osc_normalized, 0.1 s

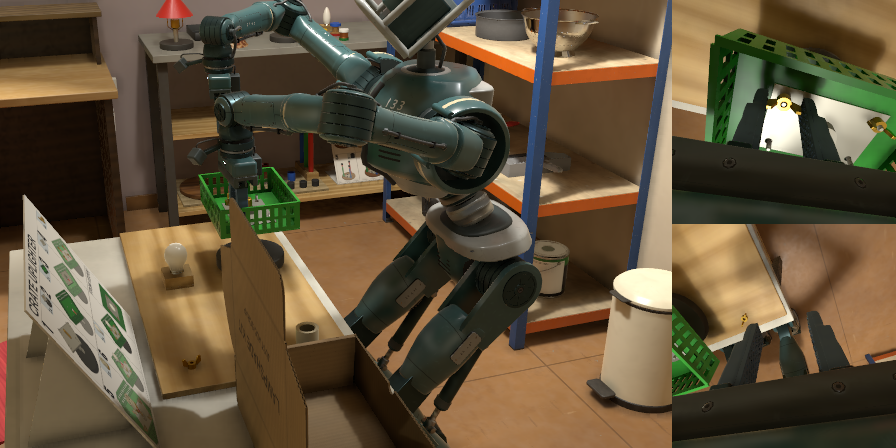R 403 -265 973, 0 0 -100, -19 -98 0, 44. L 444 55 888, 0 0 -100, 5 -100 0, 31. Base. Camera 783 1568 1522, -31 -87 -39, -94 34 0

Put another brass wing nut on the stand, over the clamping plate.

[0.000, 0.000, 0.000, 0.000, 0.000, 0.000, 0.20, 0.000, 0.000, 0.000, -0.005, -0.005, -0.292, 0.55, 0.000, 0.000, 0.000]
